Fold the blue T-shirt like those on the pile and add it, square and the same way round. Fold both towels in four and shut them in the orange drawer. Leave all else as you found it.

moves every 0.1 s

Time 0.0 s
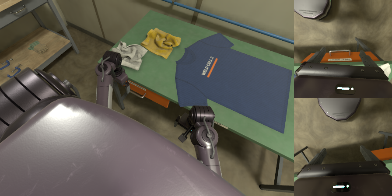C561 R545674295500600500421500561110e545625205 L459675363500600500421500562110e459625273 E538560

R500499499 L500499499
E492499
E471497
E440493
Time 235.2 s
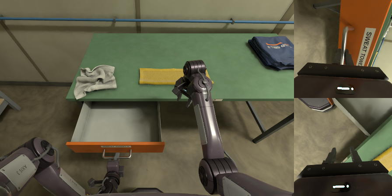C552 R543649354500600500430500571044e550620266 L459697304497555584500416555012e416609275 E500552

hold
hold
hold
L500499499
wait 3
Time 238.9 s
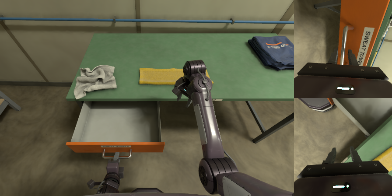C552 R543649354500600500430500571044e550619267 L459695302497555583500417555032e402617226 E500552

L501489480501500500504e496496491
L499482481498500500500
L497473487493500500505
L492468495490501500500
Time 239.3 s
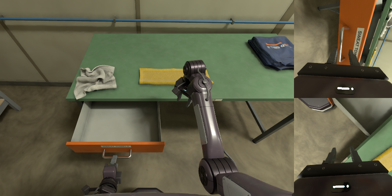C552 R543649354500600500430500571044e550620267 L459686295498561579500421561037e397613224 E500552

L487467501489501500500
L484468505489500499500
L482468506490500499503
L480469507491501500500
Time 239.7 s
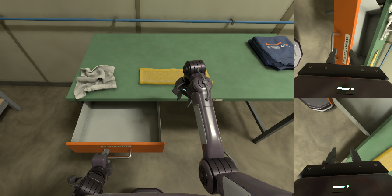C552 R543649354500600500430500571044e550620267 L452673297499572570499430572040e384601226 E500552

L479470507491501500500
L481474506491500499500
L484479505493500499500
L486482505494501500500
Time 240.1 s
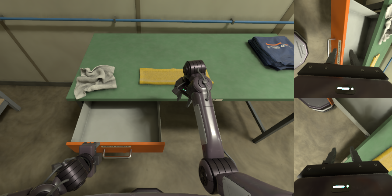C552 R543649354500600500430500571044e550620267 L443661301500581559500441581040e372581231 E500552

L488484504494501500503
L487485503493501500500
L486486503493500500500
L484487503492500500500
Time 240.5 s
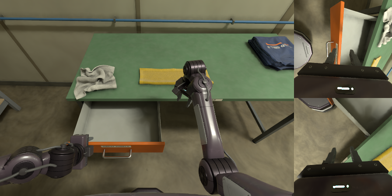C552 R543649354500600500430500571044e550620267 L436654303500586551501449586043e368566235 E500552

L480485505491500499500
L475482508489500500500
L471481511488500500500
L471481513487500500500
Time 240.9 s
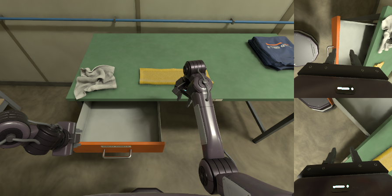C552 R543649354500600500430500571044e550620267 L425646308500593537501463593043e367560238 E500552

L471482513488500501500
L471483514489500501500
L470485515489500500500
L471487515489500500500e504512518
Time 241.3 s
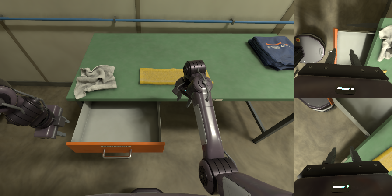C552 R543649354500600500430500571044e550620267 L411639315500598521501479598043e368564241 E500552

L477490512491500500500e503502519
L484492509494500500500e501494514
L487494507496500501500e501490513
L488494506497500501500e501489512
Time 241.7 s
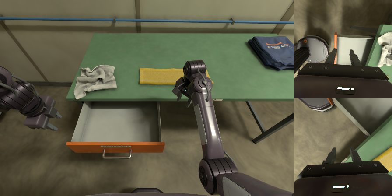C552 R543649354500600500430500571044e550620266 L404636319500599511501489599043e369562247 E500552

L489494506497500500500e501490511
L493496504e501492508
Le501498504
L500499499
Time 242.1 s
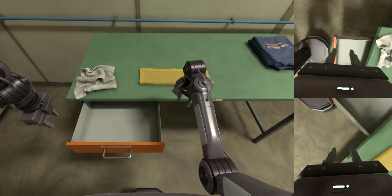C552 R543649354500600500430500571044e550620266 L401635321500600509501491600043e369558249 E500552

hold
hold
hold
L502499499
hold
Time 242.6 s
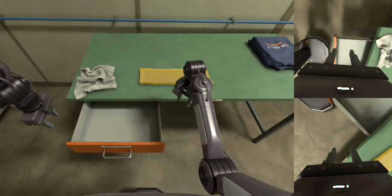C552 R543649354500600500430500571044e550620266 L401635321500600509501491600043e369559249 E500552

hold
hold
B503502500
B511507501
B521513501
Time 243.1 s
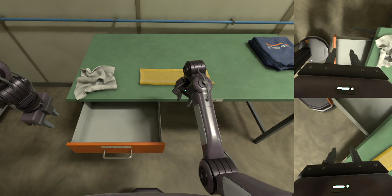C552 R543649354500600501430500571044e549620268 L401635321500600510501490600043e368559251 E500552

B530519502
L499502503499500500500 B537524502
B543528502
B546530503
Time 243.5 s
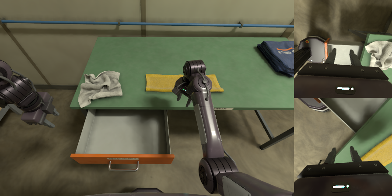C552 R543649354500600500430500571044e550619267 L401635321500600509501491600043e369559250 E500552

B546530503
B544528503
B541526502
B535523502
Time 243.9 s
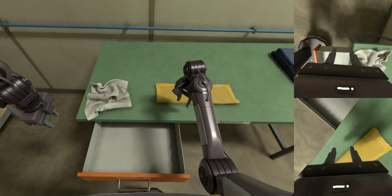C552 R544649353501600500430500571044e551620266 L401635320500600509501491600043e369559249 E500552

B528518501
B519512501
B510506501
hold
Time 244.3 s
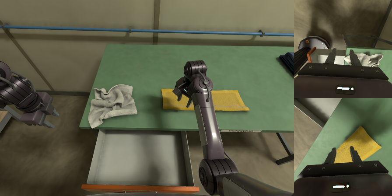C552 R544649352501600500430500571044e551620265 L402635320500600508501492600043e370559248 E500552

hold
hold
hold
hold
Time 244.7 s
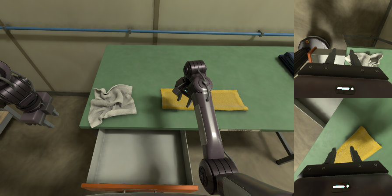C552 R543649354500600500430500571044e550620267 L401635321500600509501491600043e369559250 E500552

L500500500
hold
hold
hold
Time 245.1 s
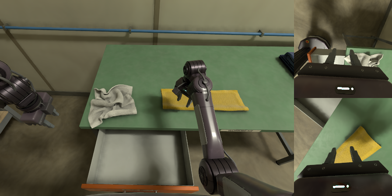C552 R543649353501600500430500571044e550620266 L401635321500600509501491600043e369559250 E500552

R502500500500500500503
R505500503500498500500
R509500507500495500504
R514501511500493500500
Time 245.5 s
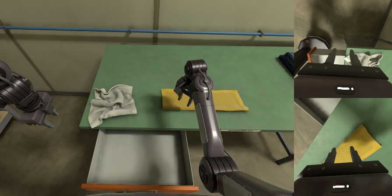C552 R545649355501600500427500569044e551619268 L401635321500600509501491600043e369559250 E500552

R520501515500491500507
R525503519500487501500
R528503522500484501503
R529504520501483500500
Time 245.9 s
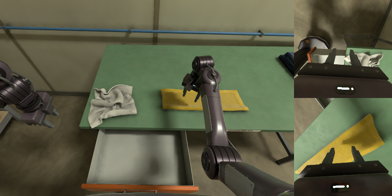C552 R555651364500600499415500553054e553614275 L401635321500600509501491600043e369559250 E500552

R528504517501483500500
R526504514500483500500
R524504511500482500504
R523505508501482500500
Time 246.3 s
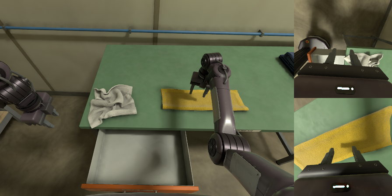C552 R567653371500600499404500529058e558609282 L401635321500600509501491600043e369559249 E500552

R521505507501483500500
R517504505500486500500
R513503503500488500500e512488510
R510502500501491500500e510490508
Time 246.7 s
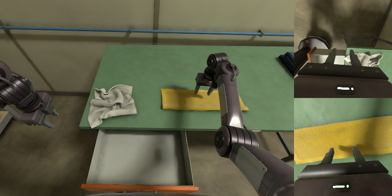C552 R574655373500600499400500506058e563605285 L401635321500600509501491600043e369559249 E500552

R507501499501494500500
R503500498500497500500
R501500499
hold
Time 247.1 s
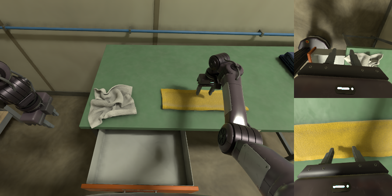C552 R576656374500600500400500500058e565604286 L401635321500600509501491600043e369559249 E500552

hold
R500503497
R500508496
R501513496
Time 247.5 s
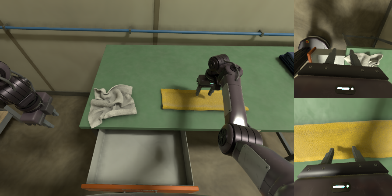C552 R576658373500600500400500500058e565604285 L401635321500600509501491600043e369559249 E500552

R501516496
R500515496
R501510496500501500500
R501505497
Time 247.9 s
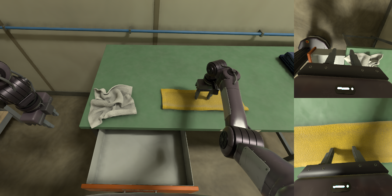C552 R576664372500600500400500501058e566605284 L401635321500600509501491600043e369559249 E500552

hold
hold
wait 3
R500498498
hold
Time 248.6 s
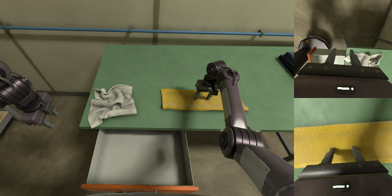C552 R576664372500600500400500501058e566606284 L401635321500600509501491600043e369559249 E500552

hold
hold
R501500499
R501501499
R501502499
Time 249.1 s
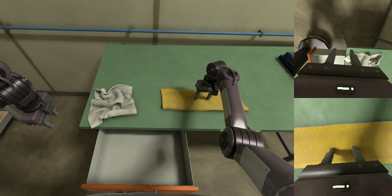C552 R576665372500600500400500501058e566606284 L401635321500600509501491600043e369559249 E500552

hold
R500500499
R500501498
R500502498
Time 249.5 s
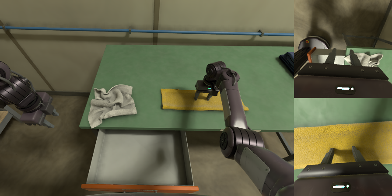C552 R575666372500600500400500501058e566606284 L401635321500600509501491600043e369559249 E500552

hold
R501501499
R501502499
R501502499500500500490
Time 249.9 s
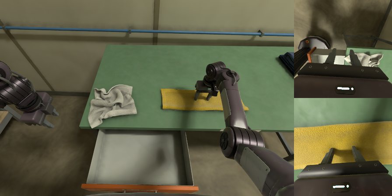C552 R576666372500600500400500501058e566606284 L401635321500600509501491600043e369559250 E500552

R501502498500500500490
R500503498500500500490
hold
hold
R501503498500500501490
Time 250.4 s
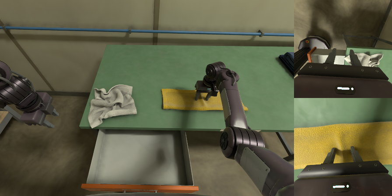C552 R576666372500600500400500501049e566606284 L401635321500600509501491600043e369559250 E500552

hold
hold
R500503498500500500490
R500503498500500500490
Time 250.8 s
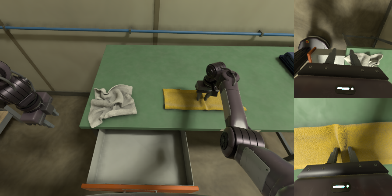C552 R576666372500600500400500501033e567606284 L401635321500600509501491600043e369559250 E500552

R501503498499500500490
hold
R500504498
hold
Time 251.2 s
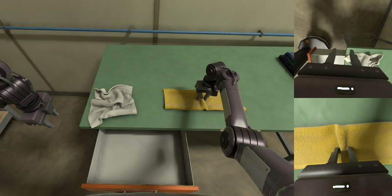C552 R576666372500600500400500501030e567605285 L401635321500600509501491600043e369559250 E500552

hold
R501503497500500500497
hold
R500504497
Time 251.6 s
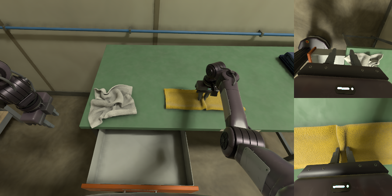C552 R576666372500600500400500501020e567606284 L401635321500600509501491600043e369559250 E500552

R500504497500500500490
R500504497500500500490
R500504497499500501493
R500504497499500501493
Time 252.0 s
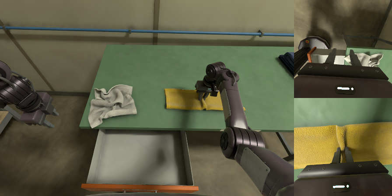C552 R576666372500600501400500501014e567606284 L401635321500600509501491600043e369559250 E500552

R500504497499500500493
hold
R500504497499500500495
R500504497500500501495
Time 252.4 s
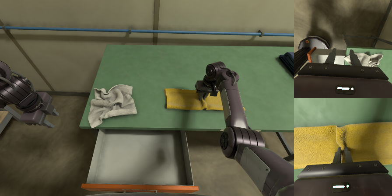C552 R576666372501600500400501501010e567605285 L401635321500600509501491600043e369559250 E500552

R500504497500500501495
hold
R500505497499500500500
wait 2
R500503497 L501498499
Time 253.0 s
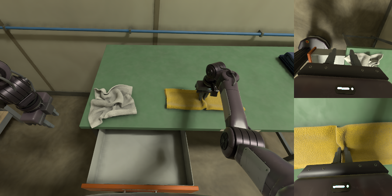C552 R576666373500600501400500501010e567606284 L401635321500600509501491600043e369559250 E500552

R500498497e501492502 L501493499e501495503
R500492497e501484502 L501486500e501488503
R501484498e501478502 L501480499e501482503
R501476498e500476503 L501476498e501480503
